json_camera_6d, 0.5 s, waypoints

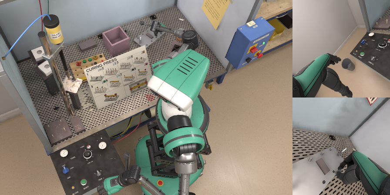R 79 -473 2262, -1 48 88, 36 -82 45, 0, tips 16 35 124, 17 54 126, 7 46 63, -10 43 56, -22 42 51. L -166 435 1488, -4 52 86, 99 -13 12, 96, tips 15 12 123, 21 -106 124, 4 -106 125, -13 -107 122, -28 -104 102. Base. Camera 1758, 4 -52 -86
{"right": {"position": [0.079, -0.473, 2.262], "rotation": [-0.933, -0.321, 0.163, 0.360, -0.818, 0.449], "gripper": 0.000, "thumb": [0.016, 0.035, 0.124], "index": [0.017, 0.054, 0.126], "middle": [0.007, 0.046, 0.063], "ring": [-0.010, 0.043, 0.056], "little": [-0.022, 0.042, 0.051]}, "left": {"position": [-0.166, 0.435, 1.488], "rotation": [-0.169, -0.847, 0.504, 0.985, -0.126, 0.117], "gripper": 0.096, "thumb": [0.015, 0.012, 0.123], "index": [0.021, -0.106, 0.124], "middle": [0.004, -0.106, 0.125], "ring": [-0.013, -0.107, 0.122], "little": [-0.028, -0.104, 0.102]}, "base": [0.000, 0.000, 0.000]}

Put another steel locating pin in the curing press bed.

{"right": {"position": [0.078, -0.474, 2.271], "rotation": [-0.929, -0.329, 0.169, 0.370, -0.814, 0.448], "gripper": 0.000, "thumb": [0.020, 0.047, 0.120], "index": [0.019, 0.043, 0.121], "middle": [0.007, 0.045, 0.063], "ring": [-0.010, 0.043, 0.056], "little": [-0.022, 0.042, 0.051]}, "left": {"position": [-0.165, 0.435, 1.487], "rotation": [-0.169, -0.847, 0.505, 0.985, -0.126, 0.118], "gripper": 0.096, "thumb": [0.015, 0.012, 0.123], "index": [0.021, -0.106, 0.124], "middle": [0.004, -0.106, 0.125], "ring": [-0.013, -0.107, 0.122], "little": [-0.028, -0.104, 0.102]}, "base": [0.000, 0.000, 0.000]}
